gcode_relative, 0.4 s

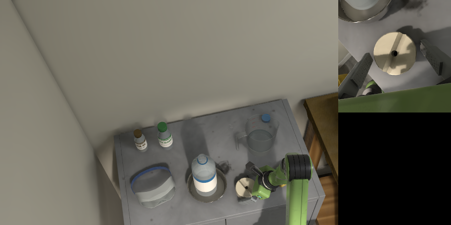R 312 59 23, 28 46 -84, 86 -52 0, 104. Camera -353 268 1605, 56 1 -83, -17 -98 -12

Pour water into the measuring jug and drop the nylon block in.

G91 G1 X0.2 Y0.2 Z-0.9 A-0.3 B0.1 C0.0 S104.0
